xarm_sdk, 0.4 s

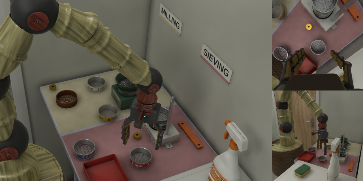R 459 -83 105, 0 1 -100, 69 -73 -1, 100. Camera -75 -809 1088, 43 64 -64, 86 -51 7
arm.set_servo_cartesian([459.2, -83.3, 104.9, -179.4, -0.4, 43.2])
arm.set_gripper_position(643)

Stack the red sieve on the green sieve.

arm.set_servo_cartesian([463.1, -81.9, 76.0, -179.6, 0.1, 43.7])
